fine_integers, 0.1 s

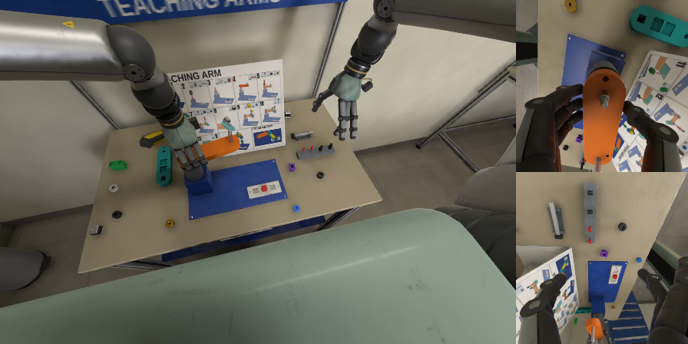R 516 -339 1056, -10 25 -96, -98 -16 6, 108, tips 0 -64 145, 23 103 129, 0 62 147, -23 102 129. L 490 106 1023, 0 -4 -100, 97 22 -1, 54, tips 0 38 145, 23 -34 146, 0 -34 147, -23 -34 147. Base. Camera 121 -17 1487, 49 -11 -86, -22 -98 0
51591,-33851,105575,-22769,19437,3673,10836,0,-6428,14549,2303,10263,12899,0,6178,14710,-2303,10244,12917,48976,10633,102290,19382,24358,-458,5421,0,3777,14476,2303,-3410,14621,0,-3414,14661,-2303,-3411,14673,0,0,0

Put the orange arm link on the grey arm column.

51835,-33664,104181,-19794,22886,3853,9253,0,-5743,14498,2303,10327,12822,0,5084,14659,-2303,10208,12955,48969,10657,102276,19390,24342,-475,5627,0,3969,14424,2303,-3710,14622,0,-3714,14662,-2303,-3710,14674,13,-5,4
